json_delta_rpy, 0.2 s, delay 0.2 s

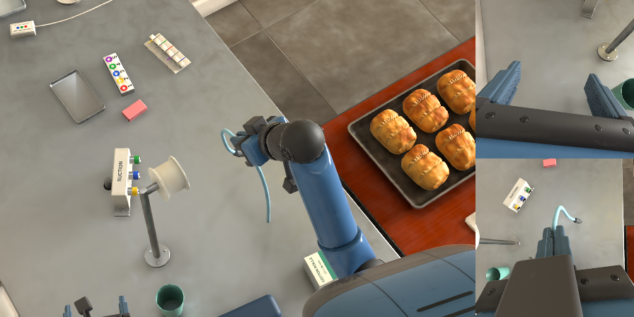R 619 -40 1107, 60 25 -76, 36 -93 -2, 6. L 471 328 928, 76 -9 -65, -18 -98 -8, 94. Base. Camera -101 271 2426, 45 -19 -87, -38 -92 0

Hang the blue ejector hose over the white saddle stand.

{"right": {"position": {"x": -3.8, "y": 23.0, "z": 24.8}, "rotation": {"roll": 0.9, "pitch": -0.7, "yaw": -2.9}, "grip": 0.00}}
